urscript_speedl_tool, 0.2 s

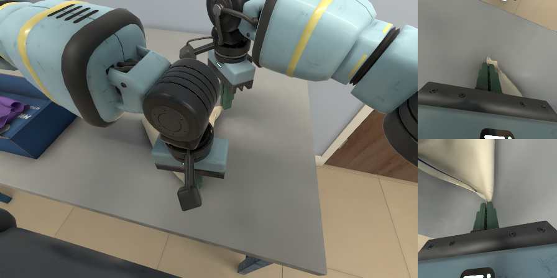R 42 314 359, 0 100 0, -43 -1 90, 2. L -26 353 169, 1 100 0, -99 1 17, 2. Base. Head 14 52. Camera 366, 0 79 62, 100 0 0

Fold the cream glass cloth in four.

speedl(in_tool([-0.004, -0.004, -0.021, 0.00, 0.00, 0.00]), a=5) # right
rq_move(253) # right
speedl(in_tool([-0.005, 0.006, -0.030, 0.00, 0.00, 0.00]), a=5) # left
rq_move(252) # left
set_base([0.000, 0.000, 0.00])
set_head([0.00, 0.00])
